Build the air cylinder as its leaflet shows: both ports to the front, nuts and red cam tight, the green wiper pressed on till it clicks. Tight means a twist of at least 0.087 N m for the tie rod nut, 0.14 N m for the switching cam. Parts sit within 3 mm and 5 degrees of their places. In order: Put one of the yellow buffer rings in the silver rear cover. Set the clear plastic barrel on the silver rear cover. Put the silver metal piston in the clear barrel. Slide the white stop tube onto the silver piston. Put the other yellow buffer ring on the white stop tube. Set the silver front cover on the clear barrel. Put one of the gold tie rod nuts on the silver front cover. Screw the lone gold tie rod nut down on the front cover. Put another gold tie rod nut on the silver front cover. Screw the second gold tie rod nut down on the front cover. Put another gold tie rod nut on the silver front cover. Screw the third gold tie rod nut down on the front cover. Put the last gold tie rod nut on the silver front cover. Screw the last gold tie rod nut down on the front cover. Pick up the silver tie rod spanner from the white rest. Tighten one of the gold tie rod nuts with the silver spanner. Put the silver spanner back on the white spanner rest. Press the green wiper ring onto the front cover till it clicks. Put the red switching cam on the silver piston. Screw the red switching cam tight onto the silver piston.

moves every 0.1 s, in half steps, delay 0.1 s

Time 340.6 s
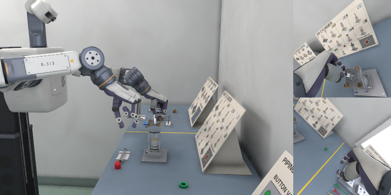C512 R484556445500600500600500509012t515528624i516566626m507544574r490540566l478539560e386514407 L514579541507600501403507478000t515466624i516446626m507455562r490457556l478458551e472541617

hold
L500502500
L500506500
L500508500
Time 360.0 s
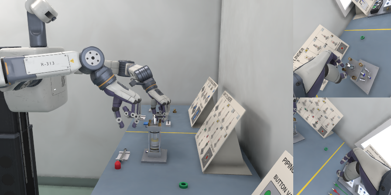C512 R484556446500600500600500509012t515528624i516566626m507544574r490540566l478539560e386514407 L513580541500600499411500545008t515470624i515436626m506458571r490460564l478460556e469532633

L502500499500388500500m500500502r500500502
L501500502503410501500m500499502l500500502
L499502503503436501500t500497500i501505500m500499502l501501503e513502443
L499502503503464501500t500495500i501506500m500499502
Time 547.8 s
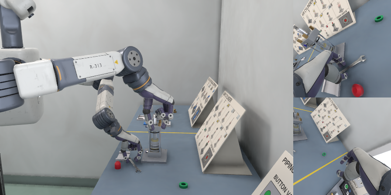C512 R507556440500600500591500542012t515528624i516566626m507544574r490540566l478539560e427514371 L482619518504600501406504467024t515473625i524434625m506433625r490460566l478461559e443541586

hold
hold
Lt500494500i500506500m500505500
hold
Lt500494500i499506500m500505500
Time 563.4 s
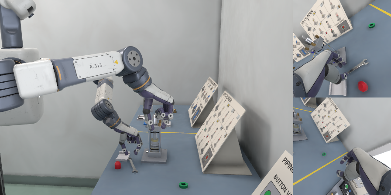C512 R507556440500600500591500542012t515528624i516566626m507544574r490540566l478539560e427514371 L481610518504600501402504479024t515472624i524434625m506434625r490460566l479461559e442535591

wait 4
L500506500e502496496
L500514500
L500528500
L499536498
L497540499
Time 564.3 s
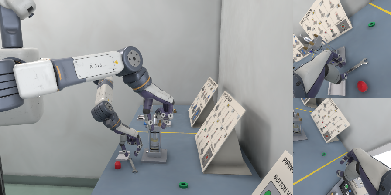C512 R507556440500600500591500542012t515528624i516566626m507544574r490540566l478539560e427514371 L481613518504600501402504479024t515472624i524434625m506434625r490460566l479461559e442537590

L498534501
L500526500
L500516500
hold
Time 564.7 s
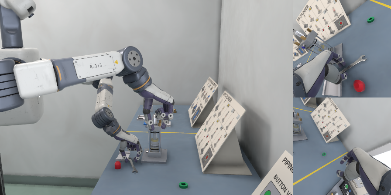C512 R507556440500600500591500542012t515528624i516566626m507544574r490540566l478539560e427514371 L481619518504600501402504479024t515472624i524434625m506434625r490460566l479461559e442540589

hold
hold
Lt500496500i500505500m500505500
hold
Lt500496500i500505500m500505500
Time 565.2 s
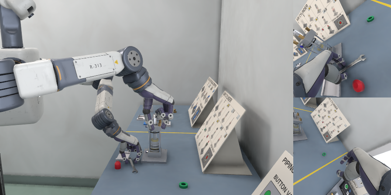C512 R507556440500600500591500542012t515528624i516566626m507544574r490540566l478539560e427514371 L481620518504600501402504479019t515470624i524436626m506436625r490460566l479461559e442541589

Lt500497500i500506500m500505500
Lt500497500i500505500m500505500
Lt500497500i500506500m500505500
Lt500496500i500506500m500505500
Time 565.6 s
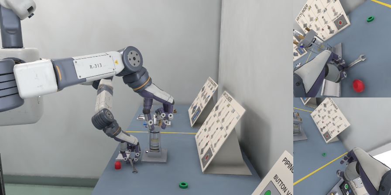C512 R507556440500600500591500542012t515528624i516566626m507544574r490540566l478539560e427514371 L481620518504600501402504479008t515466624i524443626m506443625r490460566l479461559e442541589

Lt500496500i500506500m500505500
Lt500496500i499501499m500500499
Lt500498500i499503499m500502499
Lt500494498i499504498m500504498r500500499l500500499
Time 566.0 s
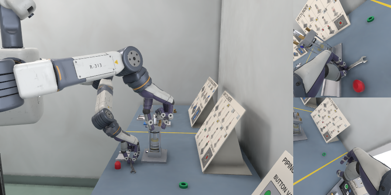C512 R507556440500600500591500542012t515528624i516566626m507544574r490540566l478539560e427514371 L481620518504600501402504479001t515463624i524447626m506446625r490460566l479461559e442540589

Lt501493497i499506498m500505498r500500497l500500497
Lt501492497m499505498
L500500500t501493498i499504499m499505498r500500497l500500498
L500498500t501492498i499504499m499506498r500500497l500500498
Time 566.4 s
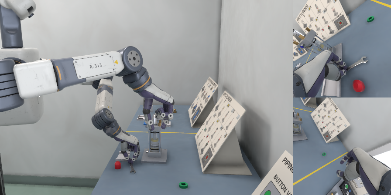C512 R507556440500600500591500542012t515528624i516566626m507544574r490540566l478539560e427514371 L481620518504600501402504479000t515460623i523451625m506447625r490460563l479460556e442540589

L500496500t501491497i499505498m500506497l501499498
L500488500t501490496m500507497r500500497l501499498
L500480500t501489496i498505498l500499498e504482499
L500476500t502490496i498505498r500499497l500500498
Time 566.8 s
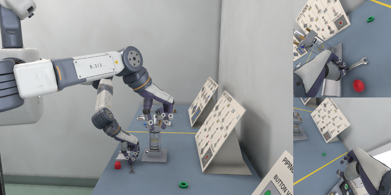C512 R507556440500600500591500542012t515528624i516566626m507544574r490540566l478539560e427514371 L481618518504600501402504479000t515459623i524451625m506450624r490460559l479460554e442539590

L502478499l500499498
L500484500
L500490500r499499499l500499499
hold
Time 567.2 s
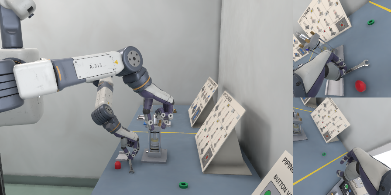C512 R507556440500600500591500542012t515528624i516566626m507544574r490540566l478539560e427514371 L481615518504600501402504479000t515458623i523451625m506450624r490459557l479458552e442537590

Lr500499499
Lr500498499
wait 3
L500506500
L500510500
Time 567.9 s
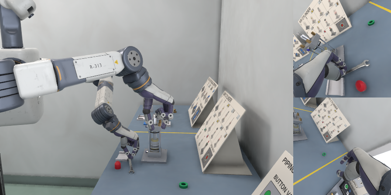C512 R507556440500600500591500542012t515528624i516566626m507544574r490540566l478539560e427514371 L481615518504600501402504479000t515458623i523451625m506450624r490457556l478458551e442537590

L500518500
L500520500
L500520500
L500516500
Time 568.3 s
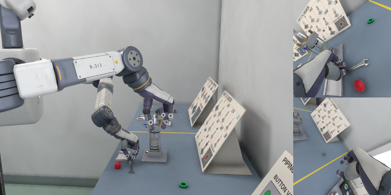C512 R507556440500600500591500542012t515528624i516566626m507544574r490540566l478539560e427514371 L481618518504600501402504479000t515458623i523451625m506450624r490457556l478458551e442539589

hold
hold
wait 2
Lt501496498i500500499m500499499r500501502l500501501
Lt500506501i501490501m500490501r500501504l501503503
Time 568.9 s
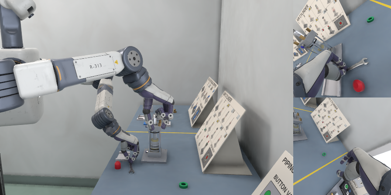C512 R507556440500600500591500542012t515528624i516566626m507544574r490540566l478539560e427514371 L481619518504600501402504479000t515458623i523451625m506450624r490457556l478458551e442540589

Lt500513502i501485501m500485501r500503507l501502507
Lt500514502i501486501m500487501r500502507
Li500491500r500501505l500500504
Lm500497500
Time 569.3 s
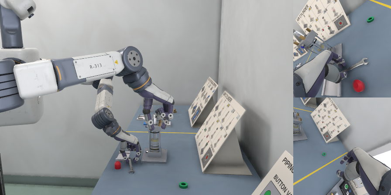C512 R507556440500600500591500542012t515528624i516566626m507544574r490540566l478539560e427514371 L481619518504600501402504479022t515472625i524435626m507435625r490460565l479461558e442540589

Lt500501500i499499500r500500502l500500501
Lr500500501
L500498500
L500494500
L500484500
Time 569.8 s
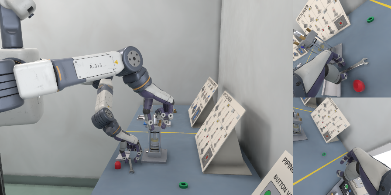C512 R507556440500600500591500542012t515528624i516566626m507544574r490540566l478539560e427514371 L481619518504600501402504479024t515473625i523434626m507434625r490460566l479461559e442540589

L500476500
L500474500e504478502
L500480500
L500488500
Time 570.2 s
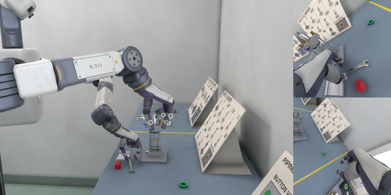C512 R507556440500600500591500542012t515528624i516566626m507544574r490540566l478539560e427514371 L481614518504600501402504479024t515473625i523434626m507434625r490460566l479461559e442536590

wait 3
L500500500
hold
hold
Lt500501500i500498500m500501500
Lt500509501i499488502m499507496
Lt500523502i497474502m498519478
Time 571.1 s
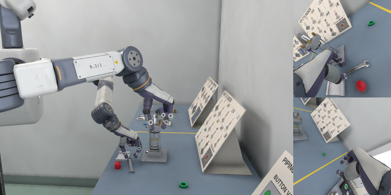C512 R507556440500600500591500542012t515528624i516566626m507544574r490540566l478539560e427514371 L481614518504600501402504479025t515473625i523432626m507435625r490460566l479461559e443536590

Lt500532500i493468499m499520462
Lt500529497i493475496m502513462
Lm501503478
Lm500502491
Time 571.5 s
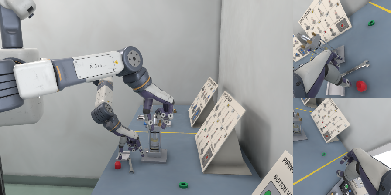C512 R507556440500600500591500542012t515528624i516566626m507544574r490540566l478539560e427514371 L481614518504600501402504479062t515505625i517399626m506456587r490460566l479461559e443536590

Lm500500495
Lm500499495
L501502497t500489501i499511501m500499497
L499506496501504502500
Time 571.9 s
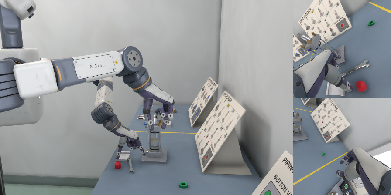C512 R507556440500600500591500542012t515528624i516566626m507544574r490540566l478539560e427514371 L481614518504600501402504479071t515512623i515395624m506457575r490460566l479461559e443536590

L501514490499508503500t500488500i500513499
L500522486499512506500t500490495i500513489
L502524484499514506500t500488489i501514483
L501520487499512506500t501488484i501510486
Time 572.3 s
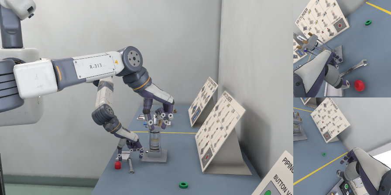C512 R507556440500600500591500542012t515528624i516566626m507544574r490540566l478539560e427514371 L481616517502600500401502483046t515496623i515414622m506456574r490460566l479461559e443537589

L500512493499508503500t501490487i502509493
Lt501488493i501510499
Li502512500
L500500500t501489499i500505500
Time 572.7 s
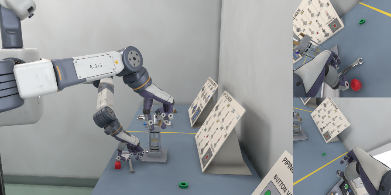C512 R507556440500600500591500542012t515528624i516566626m507544574r490540566l478539560e427514371 L481619515500600500401500489020t516479607i517430608m506456574r490460566l479461559e443538589

Li501505500
hold
Lt500504500i501503499
Lt500497497i501510495m500500498r500500498l500500499
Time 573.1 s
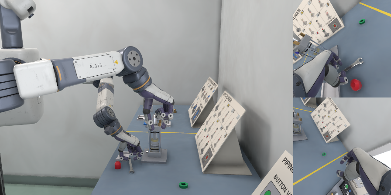C512 R507556440500600500591500542012t515528624i516566626m507544574r490540566l478539560e427514371 L481619515500600500401500489009t517470606i518437608m506456574r490460566l479461559e443538589

Lt500500499i500502499m501500500r500499500l501500500
Lt501492498i501506498m500500498r500500498l500500499
Lt500500501i499495502m500500501r500500501l500500501
Lt500501502
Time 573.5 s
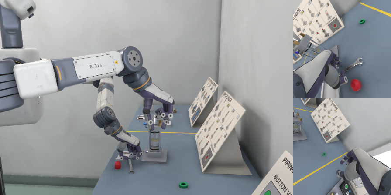C512 R507556440500600500591500542012t515528624i516566626m507544574r490540566l478539560e427514371 L481619515500600500401500489005t517469605i519442606m507457573r490459565l479461559e443538589

L502504499i499495502
L502510499500502500500t500501501
L502518499500504500500
L501522502
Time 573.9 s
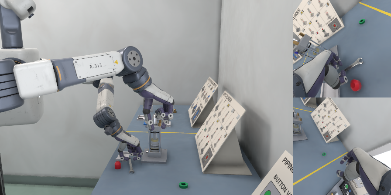C512 R507556440500600500591500542012t515528624i516566626m507544574r490540566l478539560e427514371 L481620515500600500401500490007t517469607i518437608m506457574r490460566l478461560e442539588

L501524502
L501522502500502500500e499508496
L500516500e501502494
L500510500
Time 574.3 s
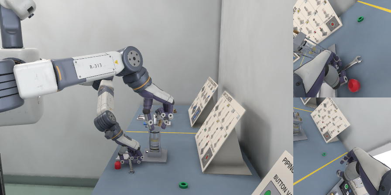C512 R507556440500600500591500542012t515528624i516566626m507544574r490540566l478539560e427514371 L481624515500600500400500492007t517469607i518437608m506457574r490460566l478461560e442541588

hold
hold
Lt500495500i500505500
L500502500
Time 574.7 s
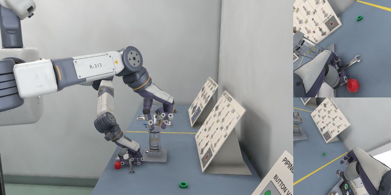C512 R507556440500600500591500542012t515528624i516566626m507544574r490540566l478539560e427514371 L481625515500600500400500492007t517469607i518437608m506457574r490460566l478461560e442541588

hold
L500500500t500498500i500505501
Lt500502500
L500496500t500502499i500501499
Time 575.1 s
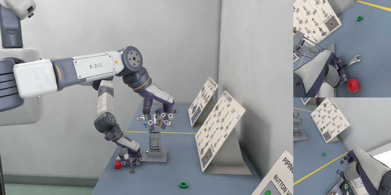C512 R506556440500600500591500542012t515528624i516566626m507544574r490540566l478539560e427514371 L481625515500600500400500492000t517465607i518443608m506457574r490460566l478461560e442541588

L499494498t501498498i501501498m500500499r500500499l501500499
L500488500i501501498m500500497r500500497l501500497
L500482500t501495498i501504498
L500478500t500495498i500505498m500500497r500500497l500500497
